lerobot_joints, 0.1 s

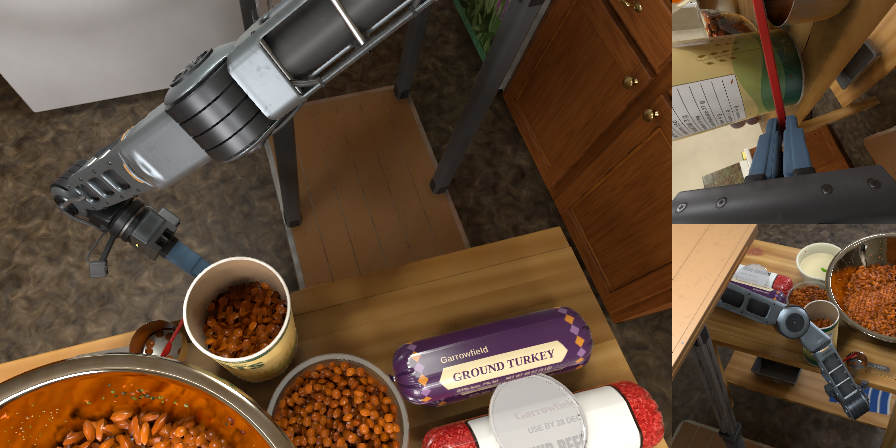R joints 71 68 132 44 92 110 -79, 451 -457 67, 65 65 -40, -26 -30 -92, 8. Torso joints 480. Camera 741 -337 838, -38 13 -92, 26 97 3
{"j1.pos": 71.4, "j2.pos": 67.6, "j3.pos": 132.3, "j4.pos": 44.0, "j5.pos": 92.0, "j6.pos": 109.8, "j7.pos": -79.1, "grip.pos": 8, "t1.pos": 480.3}

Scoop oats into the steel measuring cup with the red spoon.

{"j1.pos": 67.2, "j2.pos": 70.6, "j3.pos": 131.0, "j4.pos": 52.7, "j5.pos": 92.2, "j6.pos": 106.4, "j7.pos": -83.9, "grip.pos": 6, "t1.pos": 480.4}
